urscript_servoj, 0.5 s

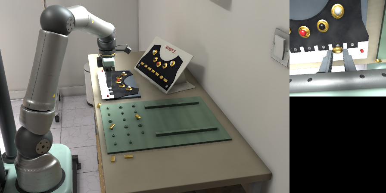R joints -36 17 23 101 -8 64 61, 319 390 54, 0 0 -100, 0 -100 0, 23. Torso joints 320. Camera 213 -959 671, 17 87 -45, 98 -19 0
servoj([-0.6241, 0.2981, 0.3969, 1.7561, -0.1315, 1.1142, 1.0620])
rq_move(203)
set_torso([0.320])

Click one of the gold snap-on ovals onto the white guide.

servoj([-0.6282, 0.3167, 0.3922, 1.7922, -0.1412, 1.0606, 1.0697])
rq_move(255)
